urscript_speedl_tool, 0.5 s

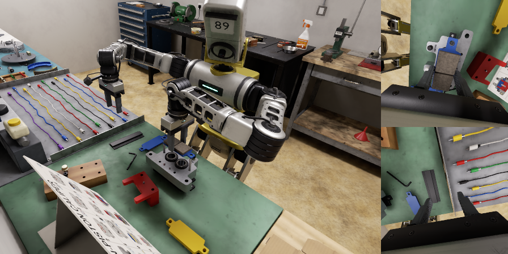R -291 515 889, 0 100 0, -73 0 68, 62. L -15 519 662, 0 100 0, -68 0 -74, 48. Base. Camera 664, 3 56 83, 100 -6 0

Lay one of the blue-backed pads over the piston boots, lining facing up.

speedl(in_tool([0.000, 0.000, 0.000, 0.00, 0.00, 0.00]), a=5) # right
rq_move(112) # right
speedl(in_tool([-0.002, 0.000, 0.015, -0.02, 0.01, 0.00]), a=5) # left
rq_move(165) # left
set_base([0.000, 0.000, 0.000])
